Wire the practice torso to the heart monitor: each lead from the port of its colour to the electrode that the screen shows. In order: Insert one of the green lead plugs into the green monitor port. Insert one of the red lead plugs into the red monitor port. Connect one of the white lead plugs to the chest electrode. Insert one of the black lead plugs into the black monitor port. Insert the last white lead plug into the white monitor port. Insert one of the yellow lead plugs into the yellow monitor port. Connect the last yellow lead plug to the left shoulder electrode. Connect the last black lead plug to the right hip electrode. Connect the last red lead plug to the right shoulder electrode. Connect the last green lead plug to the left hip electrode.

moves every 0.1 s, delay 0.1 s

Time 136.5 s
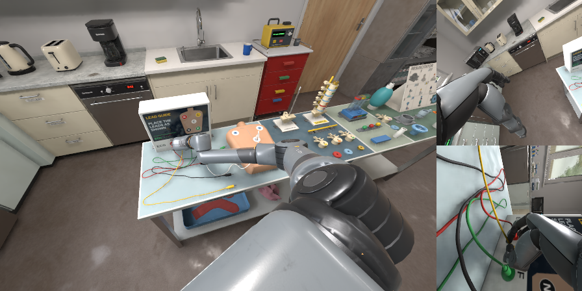C547 R450654393485570570401494485000t518536606i524553609m506544568r487540560e556595327 L371516283499600500558501419096t517513622i529394623m506393625r482393621e383524192 E464547

R497501513m500500497
Rr500501499
hold
hold
R499502503
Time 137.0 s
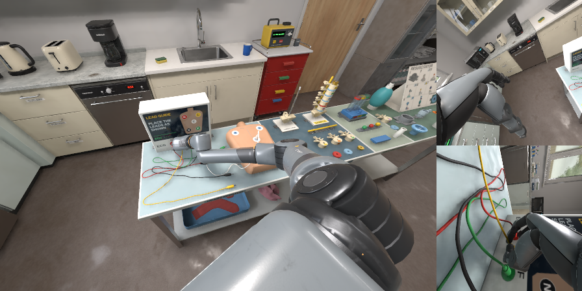C547 R450654393485570570401494485000t518536606i524553608m506544564r487542557e556595328 L371515283499600500558501419096t517513622i529394623m506393625r482393621e383524192 E464547

R499501503
R499500501
R501500498m500501499r500501500
R501500496t501506498i500496497m500500502r500500502
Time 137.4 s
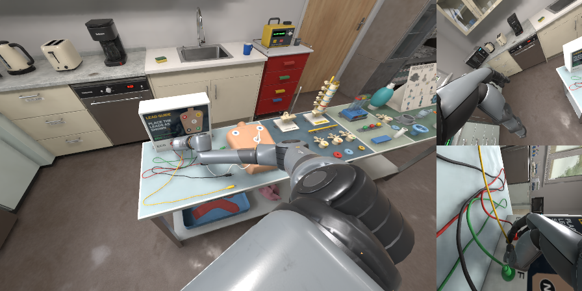C547 R451654392485570570401494485000t518537606i524553609m506544564r487542557e557595326 L371516283500600500558500419096t517513622i529394623m506393625r482393621e383524191 E464547

R500500496t501498500i501504499m500500506r500498506
R500498495t501492501i501510500m500499510r500499507
R501495492t500491502i501511501m500499508r500499506
R506492489500503500500t500493500i501507501m500500505r500499505
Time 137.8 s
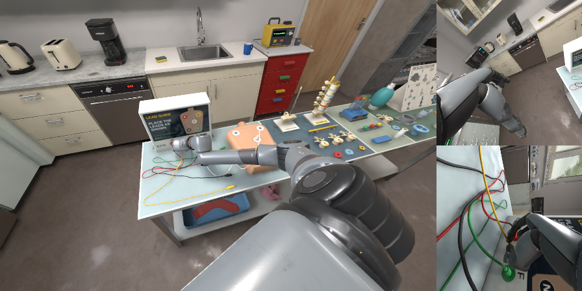C548 R451654390485570570401494485000t517535607i525557608m506544570r487541562e558595325 L371516283500600500558500419096t517513622i529394623m506393625r482393621e383524191 E464547

R511492486500506500500t500497499
R519494482500511501500t500500499
R525496478501516501500
R529498476501519501500
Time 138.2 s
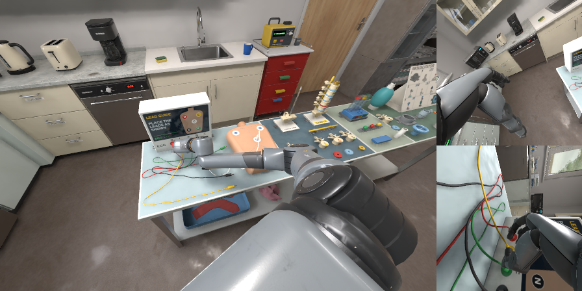C548 R456651384491570571400494494009t517528607i526564609m506544575r487540567e564597321 L371516283500600500558500419096t517513622i529394623m506393625r482393621e383524191 E464547

R529498476501520501500
R529499475501520501500
R529498476501520501500e512514473
R529498476501519501500
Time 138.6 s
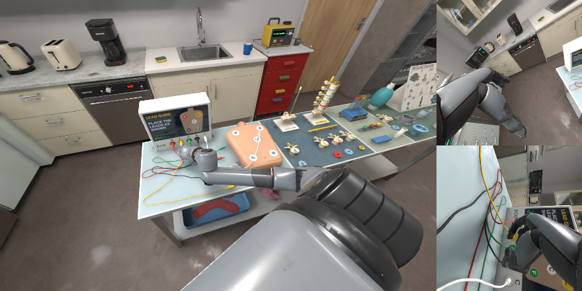C547 R469650374510569571403492522008t517529607i526564609m506544575r487540567e571606308 L371516283500600500558500419096t517513622i529394623m506393625r482393621e383524191 E464547

R529499476501519501500
R530499475501520500500
R530499475501520500500
R529499475501520501500
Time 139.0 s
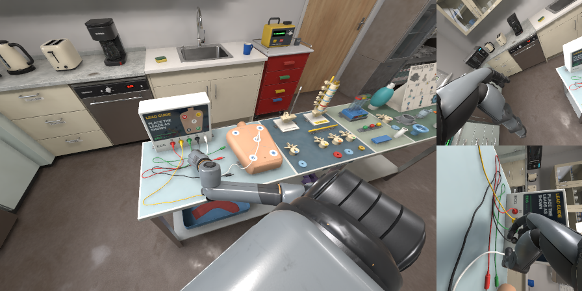C548 R482649363528569567413489548008t517529607i526564609m506544575r487540567e576611296 L371516283500600500558500419096t517513622i529394623m506393625r482393621e383524191 E464547

R529499476501520501500
R529499476501519500500e502506477
R529500476501520500500e501505478
R527502478501520500500e497507478
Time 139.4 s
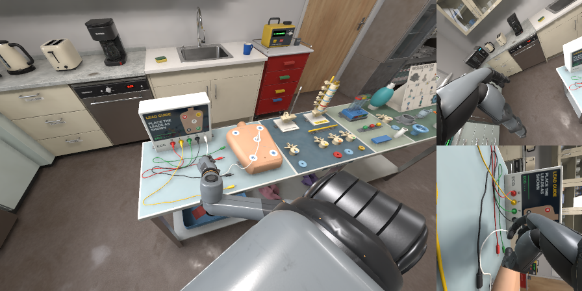C547 R496648353545569557430487570008t517529607i526564609m506544575r487540567e577614285 L371516283500600500558500419096t517513622i529394623m506393625r482393621e383524191 E464547

R523505480500519500500e493509479
R519509483500519501500e490509482
R516512486501520501500
R514513488501520500500
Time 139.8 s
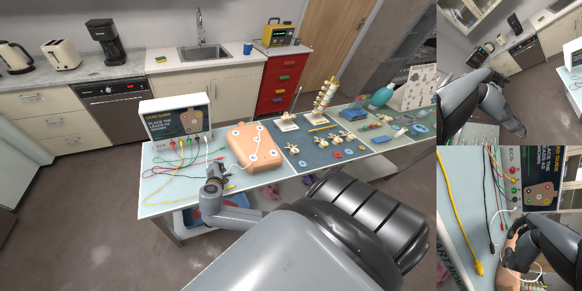C547 R507650344558569543453485587008t517529607i526564609m506544575r487540567e576617276 L371516283500600500558500419096t517513622i529394623m506393625r482393621e383524191 E464547

R514513488500519500500
R513512488500517501500
R512511490500514501500
R507509494500509500500
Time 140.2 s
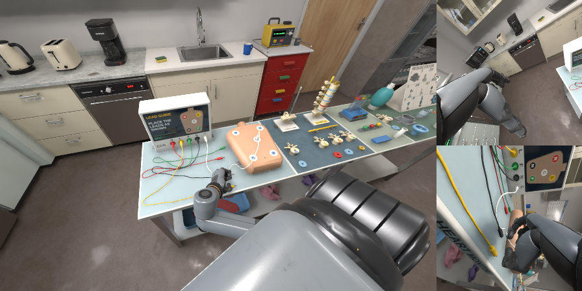C548 R513656338567570526479484597008t517529607i526564609m506544575r487540567e570621270 L371516283500600500558500419096t517513622i529394623m506393625r482393621e383524191 E464547

R503506498500504500500
R501504500
R500503500
hold
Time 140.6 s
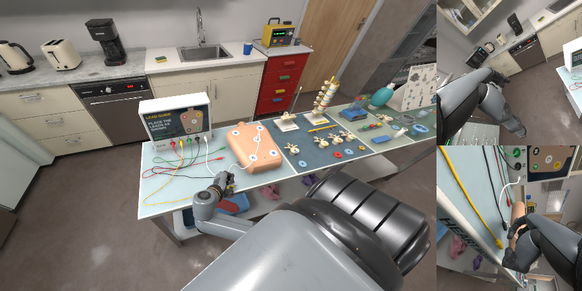C548 R515659336568570520488484598008t517529607i526564609m506544575r487540567e568622268 L371516283500600500558500419096t517513622i529394623m506393625r482393621e383524191 E464547

hold
hold
R500501500
R500505501501500500500
R500508501
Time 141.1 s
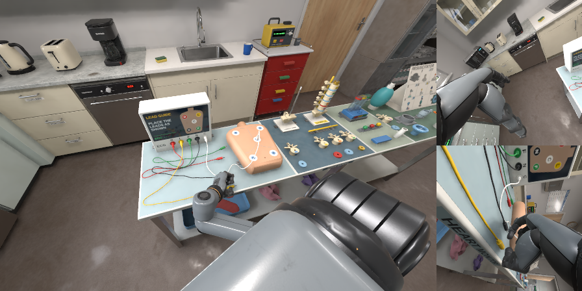C547 R515659336568570520488484598008t517529607i526564609m506544575r487540567e568622268 L371516283500600500558500419096t517513622i529394623m506393625r482393621e383524191 E464547

R500509500501500499500
R500507500
R500506500
R500505500
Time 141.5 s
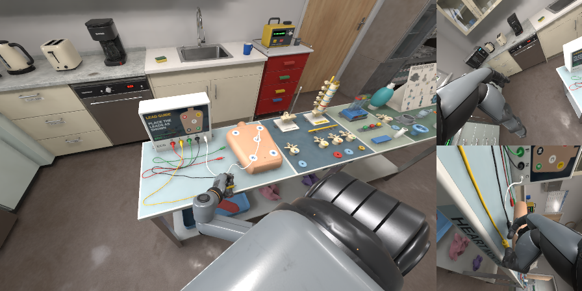C547 R515662336569569521487483598008t517529607i526564609m506544575r487540567e567622268 L371516283500600500558500419096t517513622i529394623m506393625r482393621e383524191 E464547

R500504500
Rt500504500i499495500
hold
Ri499495500
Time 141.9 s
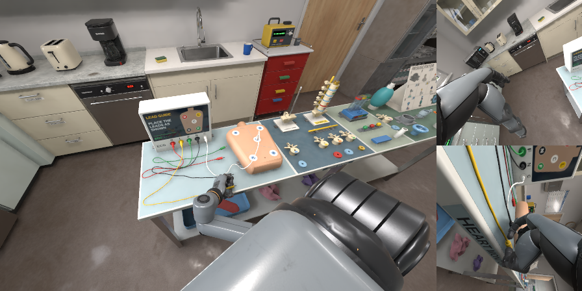C547 R515664336569569521487483598007t517530607i525563609m506544575r487540567e567622268 L371516283500600500558500419096t517513622i529394623m506393625r482393621e383524191 E464547

Rt500502500i499495500
Rt500502500i499495500
R501501500t500498500i500499499
R501502500t501503498i500496497m500500499r500500498
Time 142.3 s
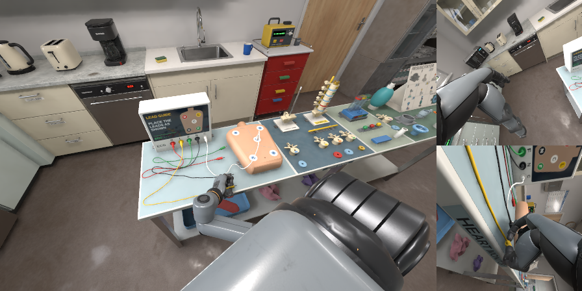C547 R515664336569569521487483598001t517533608i525557610m506544575r487540567e567622268 L371516283500600500558500419096t517513622i529394623m506393625r482393621e383524191 E464547

R500503500t502509495i500491494m500500497r500500497
Rt502513494i499489493r500500497
R500502499m500500497r500500497
Rt502513494i499488493m500500497r500500497
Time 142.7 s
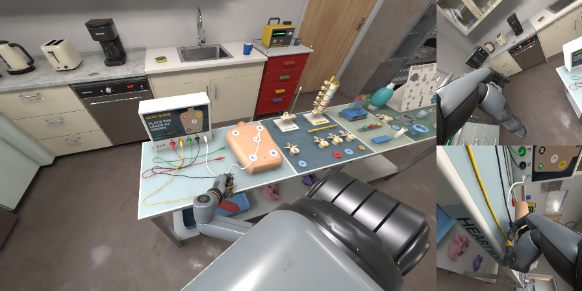C547 R515664336569569521488482598001t517533607i525556608m506544572r487540564e567622268 L371516283500600500558500419096t517513622i529394623m506393625r482393621e383524191 E464547

R500503500500500500500i499487493m500500497r500500497
Rm500500497r500500497
hold
Rm500500497r500501497
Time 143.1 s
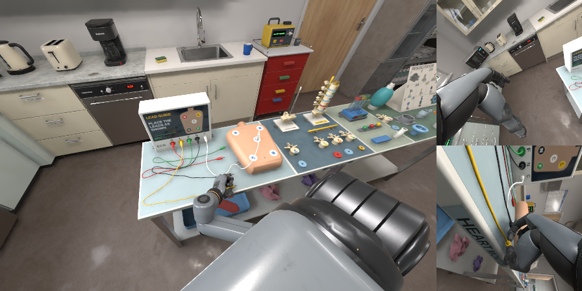C547 R515664336569569522488482598000t516533607i525556608m506544569r487540561e567622268 L371516283500600500558500419096t517513622i529394623m506393625r482393621e383524191 E464547

hold
Rt504513494m500500497
R500499500t505518491i499483489r500501499
R501497500t505520490i499482488m500501498
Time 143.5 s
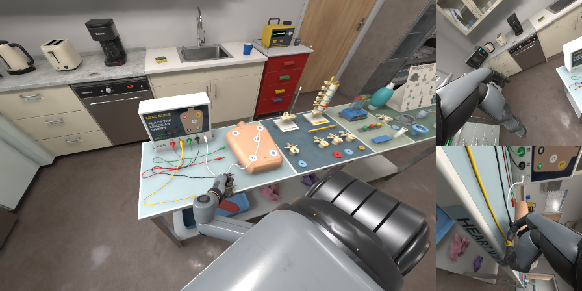C547 R515664336569569522488482598000t516533607i525556609m506544565r487541558e567622268 L371516283500600500558500419096t517513622i529394623m506393625r482393621e383524191 E464547

R501489500500500501500t505521489i499480487r500501499
R502478501500501504500t504517491i499483489m500501499r500501499
R503466503500500506500t504512494i499487492m500501498r500501498
R504456505502499508500t504510495i499490493r500501499
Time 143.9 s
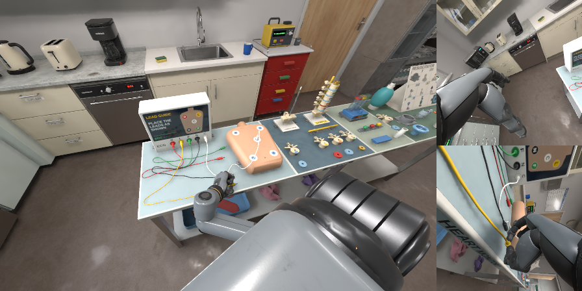C548 R516658336566572521489482598000t515534607i525556610m506545563r486542556e568622267 L371516283500600500558500419096t517513622i529394623m506393625r482393621e383524191 E464547

R504449506504498509500t504511495i499489493m500500499
R504448507504498510500t504513494i499487492m500499501e512495503
R505448507504499511500t504515492i499485490r500500501e508496502
R505447506504499511500t505517491i499483488e497501491
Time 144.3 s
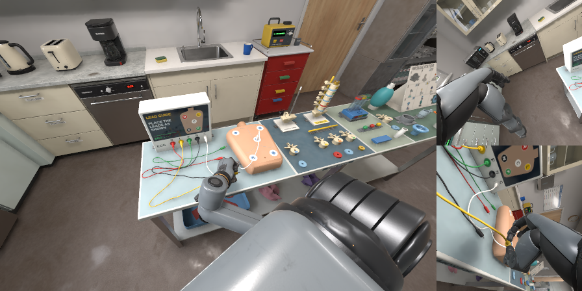C547 R517636339554580526489476596000t516534608i525556610m506545563r486543556e573619267 L371516283500600500558500419096t517513622i529394623m506393625r482393621e383524191 E464547

R506450508503499512500t505519490i499482487e492503489
R507454512503500513500t505521488i498480485e487505490
R512465521503501514500e485505490
R520479532503501515500e491503493
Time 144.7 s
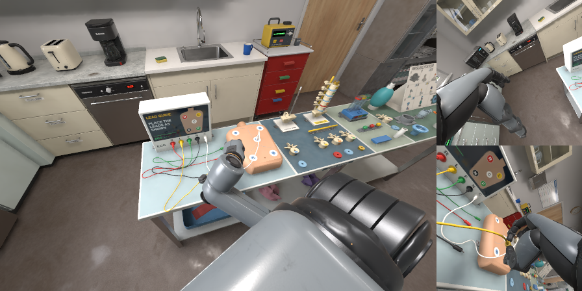C547 R519616344538587530494470595000t516534608i525556610m506545563r486543556e570621263 L371516283500600500558500419096t517513622i529394623m506393625r482393621e383524191 E464547

R525490541502502516500e497502500
R528495546502503517500
R528498548502503517500
R528499548501503518500
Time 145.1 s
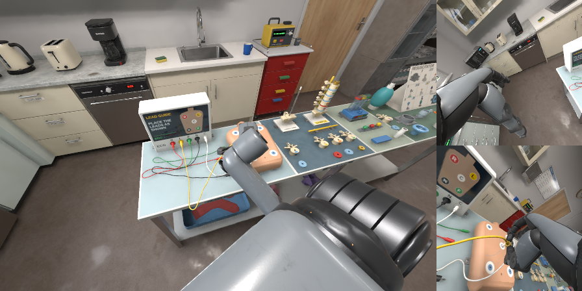C548 R529612361517593531504468595000t515534607i525556610m506545563r486543556e567622263 L371516283500600500558500419096t517513622i529394623m506393625r482393621e383524191 E464547

R528499548501504519500
R527499547501504519500e495501524
R527499547500504519500e497499529
R528499548499504519500e504495532
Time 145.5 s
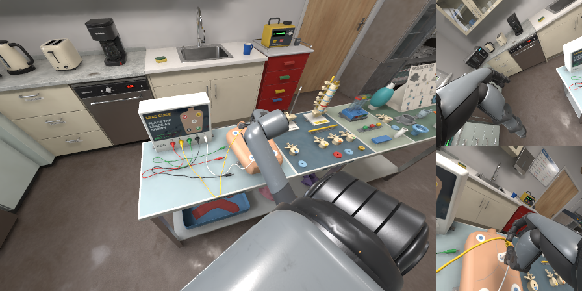C547 R540611382492595531518470594000t515534607i525556610m506545563r486543556e564623271 L371516283500600500558500419096t517513622i529394623m506393625r482393621e383524191 E464547

R528499548499504518500e506492534
R528499549499503518500e503490535
R527500547498502518500e500489536
R525504544497502517500e500488534
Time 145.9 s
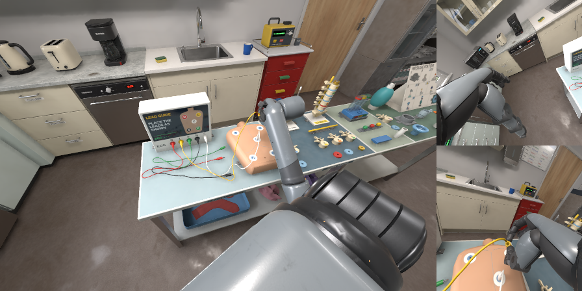C548 R550610402468590530528479594000t515534607i525556610m506545563r486543556e565620285 L371516283500600500558500419096t517513622i529394623m506393625r482393621e383524191 E464547

R521512536497502516500
R515521525496501515500
R510528516495500515500
R507532512494499514500
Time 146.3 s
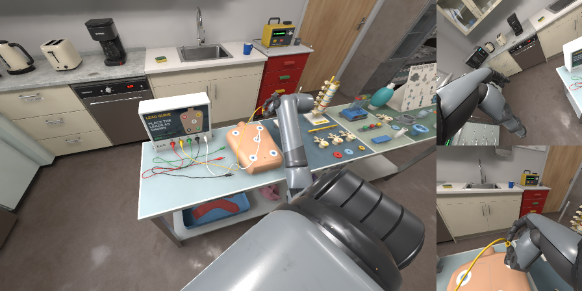C548 R558616415448582525533492594000t515534607i525556610m506545563r486543556e565616297 L371516283500600500558500419096t517513622i529394623m506393625r482393621e383524191 E464547

R506533510494499512500
R506533510494498511500t508521488i499480484
R506531510493498510500
R505528509492497508500
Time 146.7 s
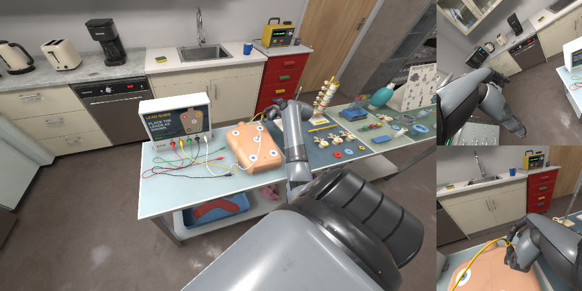C548 R560630419433572516530507595000t515534608i525556610m506545563r486543556e564614301 L371516283500600500558500419096t517513622i529394623m506393625r482393621e383524191 E464547

R504522505494498505500
R502512502498499502500
R501505500t506520489i499481486
R500501500500500500500t505515492i499485489m500501499r500500499
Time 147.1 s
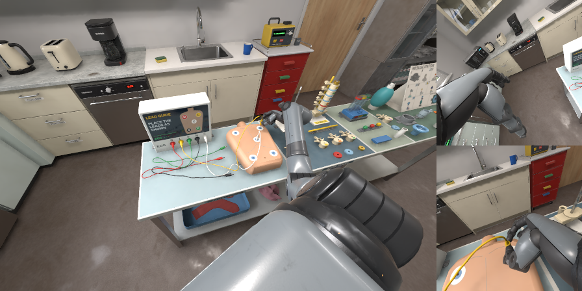C548 R561638421428568509526515595000t517533608i525556610m506545563r486543556e565610306 L371516283500600500558500419096t517513622i529394623m506393625r482393621e383524191 E464547

R500501500t504511495i499489493
Rt504510495
hold
Rm500499501
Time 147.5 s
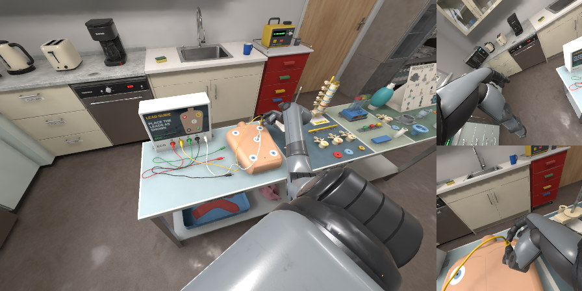C548 R561638421428568509527515595001t518533608i525556610m506546562r486543556e565610307 L371516283500600500558500419096t517513622i529394623m506393625r482393621e383524191 E464547

hold
R501502499502500501500
R501505500505500501500
R502508500505500501500
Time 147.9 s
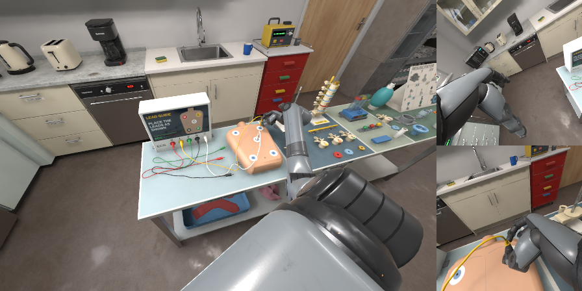C547 R561639421427568510526514596001t518533608i525556610m506545563r486543555e565611307 L371516283500600500558500419096t517513622i529394623m506393625r482393621e383524191 E464547

R501508500
R500507500
R499507500
R500507499
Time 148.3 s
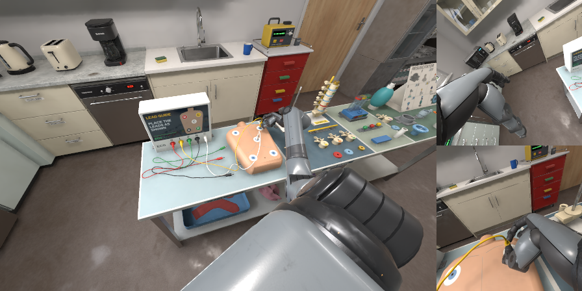C547 R561642421427567513526510596001t519533608i525556610m506545563r486543555e564611305 L371516283500600500558500419096t517513622i529394623m506393625r482393621e383524191 E464547

R500506499t502512495i499489493r500500501
R500505500t501514493i499487491
Rt502516492i499485490
Rt502518490i499484488
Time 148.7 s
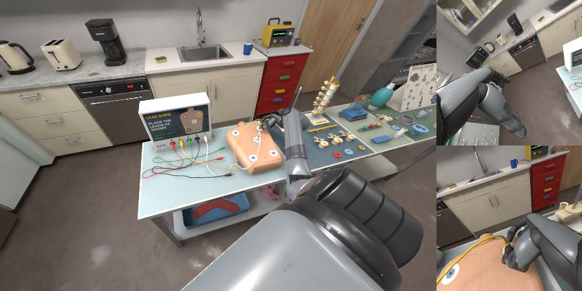C547 R561643421427567513526510596001t518533608i525556609m506545563r486543556e564612306 L371516283500600500558500419096t517513622i529394623m506393625r482393621e383524191 E464547

Rt503520489i499482487
Rt504522488i499480485
R500503500t504523487
R500505500500500499500i499479484
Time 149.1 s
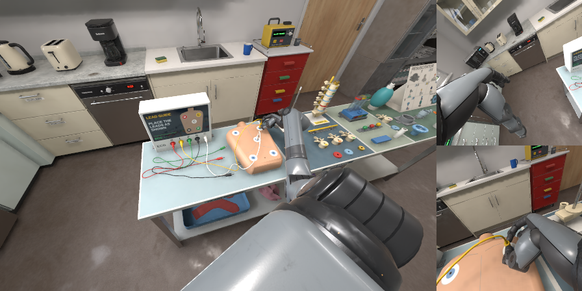C547 R561643421427567513526510596001t518533608i525556609m506545563r486543556e564612306 L371516283500600500558500419096t517513622i529394623m506393625r482393621e383524191 E464547

R500507500500501498500
R500508500499501497500
R500508500499500496500
R500509501499500496500
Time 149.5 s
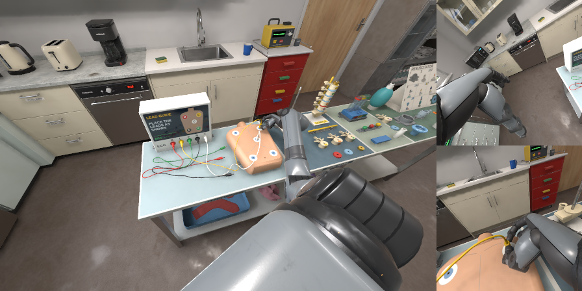C547 R561644422429569514527509596001t518533608i525556609m506545563r486543556e564612306 L371516283500600500558500419096t517513622i529394623m506393625r482393621e383524192 E464547

R500509501499500497500
hold
R499505500499500499500
R499504500
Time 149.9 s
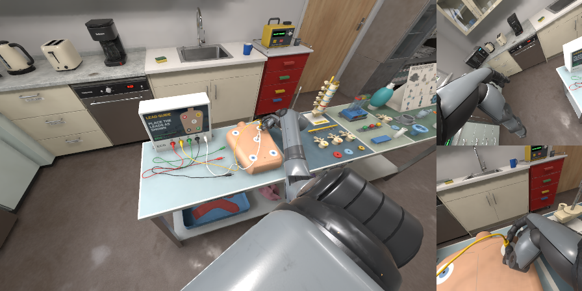C547 R561645422431571513528509596001t517533608i525555609m506545563r486543556e564612305 L371516283500600500558500419096t517513622i529394623m506393625r482393621e383524191 E464547

hold
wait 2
R500501500
hold
R500499500
